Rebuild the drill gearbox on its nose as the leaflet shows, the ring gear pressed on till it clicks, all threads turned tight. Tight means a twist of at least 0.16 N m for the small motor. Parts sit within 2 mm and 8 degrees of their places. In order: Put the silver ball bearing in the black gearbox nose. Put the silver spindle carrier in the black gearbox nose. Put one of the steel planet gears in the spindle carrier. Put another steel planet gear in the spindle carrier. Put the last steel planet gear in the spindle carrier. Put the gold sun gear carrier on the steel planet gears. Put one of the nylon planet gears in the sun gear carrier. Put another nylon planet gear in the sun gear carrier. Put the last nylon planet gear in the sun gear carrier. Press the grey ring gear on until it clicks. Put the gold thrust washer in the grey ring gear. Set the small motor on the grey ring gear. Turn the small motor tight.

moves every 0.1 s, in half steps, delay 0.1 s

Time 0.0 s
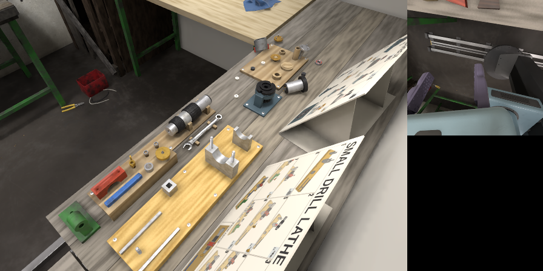C551 R338618225525597508466517407072e273511246

hold
B501500500
B505500498
B510500497
B515500495
B519500494
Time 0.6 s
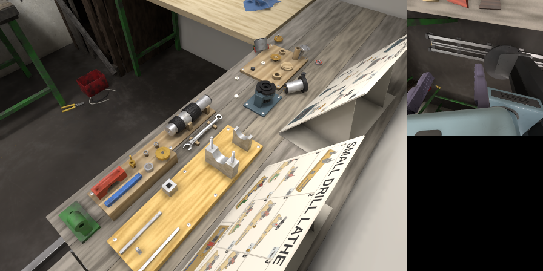C551 R340618227525597508466517408072e276511248

B523500492
B528500490
B533500489
B537501488
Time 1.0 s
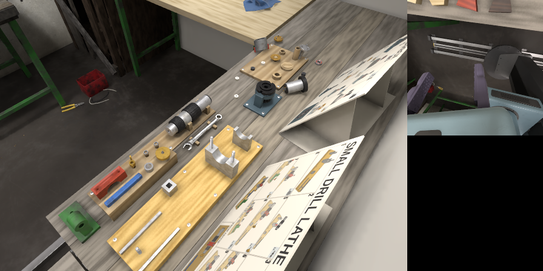C551 R346618232525597508463517409072e284511256

B540501487
B545501485
B549502483
B552503482
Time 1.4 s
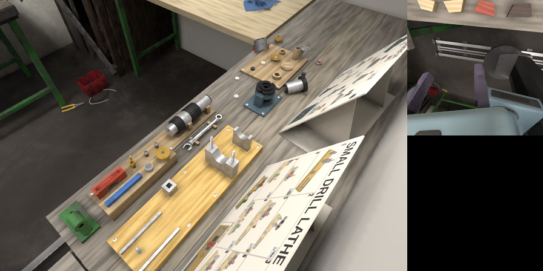C551 R358618242525597507459517410072e296511269

B554504482
B557505481
B560506480
B563507478
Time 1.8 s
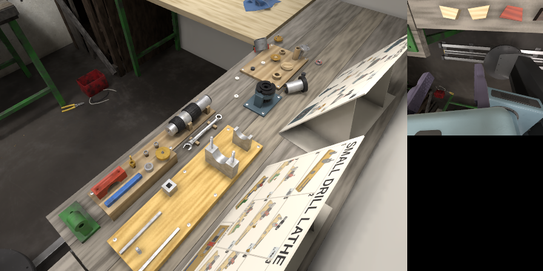C551 R372618255526597505454517413072e312511286

B565509477
B566510477
B566511477
B568512477
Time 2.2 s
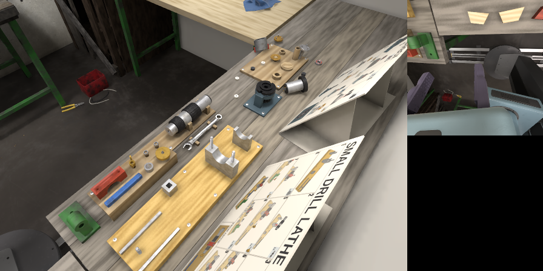C551 R386618268526597504449517416072e326511301

B568513476
B568516476
B569517475
B569517475
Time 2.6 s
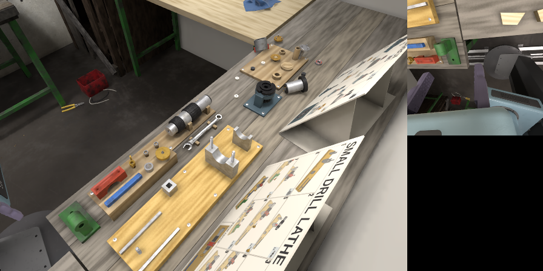C551 R404618287526597502442517420072e350511327

B568519475
B566520476
B564521476
B562522476
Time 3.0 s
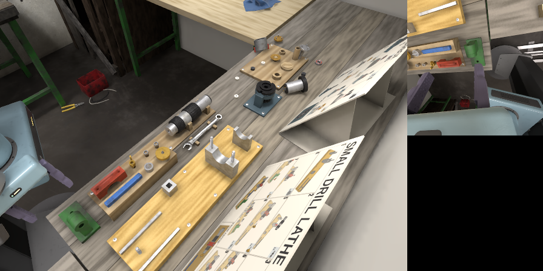C551 R419618301526597500437517424072e365511342

B561522477
B558522478
B556522478
B553522479
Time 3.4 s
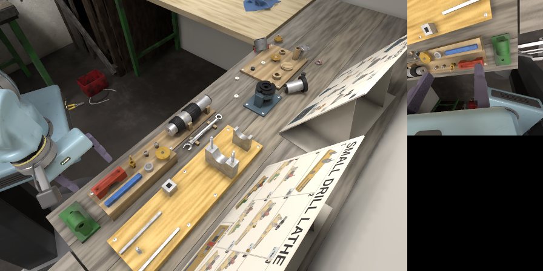C551 R435618318526597498431517429072e386511365

B551523479
B547522481
B544521482
B541520483
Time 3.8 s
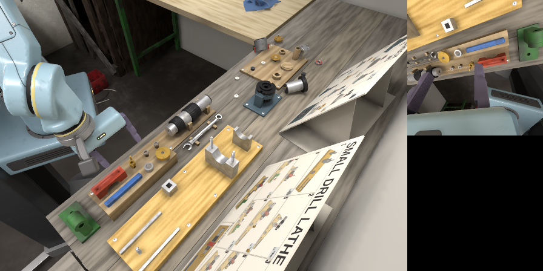C551 R447618331526597496427517433072e400511381

B538519483
B533518485
B530517487
B527515488
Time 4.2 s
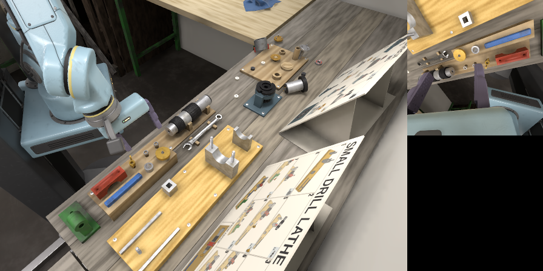C551 R455618341526597495424517437072e411511392

B520511489
B509505491
B501501493
B498499494
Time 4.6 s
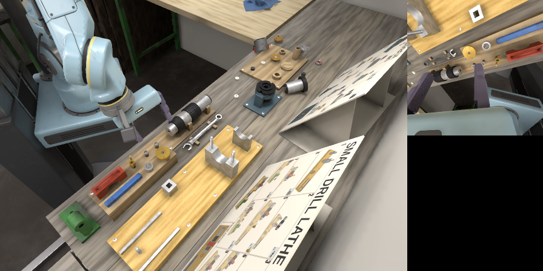C551 R459618345525597494422517439072e414511396

B499499495
hold
B501501499
hold
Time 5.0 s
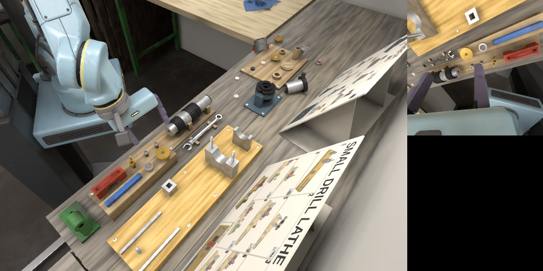C551 R457618343525597494422517440072e414511396

hold
hold
hold
hold
R504500499
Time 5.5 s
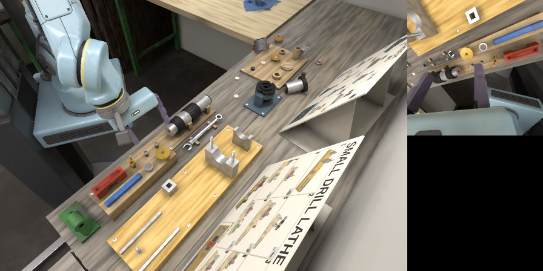C551 R458618343525597494422517440072e414511396

R516500498498496499500
R536500496495490495500
R557500497492482494500
R578500497490476493500
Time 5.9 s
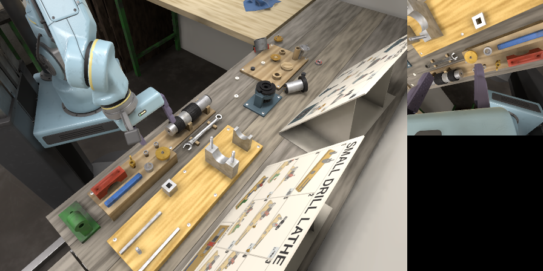C551 R463618343528596493425517436072e416512395

R599500499487472489500
R618500507484468486500
R635500516481464483500
R654500530480460481500e561524487
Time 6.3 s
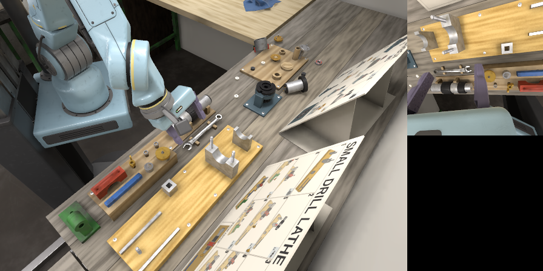C551 R489618344540591489445514417072e427516391

R666500545480458479500e568530491
R673502564479458477500e572534490
R674502580481460476500e573538492
R675502601483460476500e575544494
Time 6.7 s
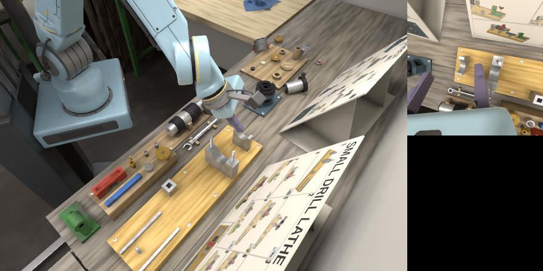C551 R526618357557582492475507403072e442523390

R669504617483462476500e574548498
R659502630485464475500e573552502
R645502640487468477500e572556505
R630504647490472478500e571558507
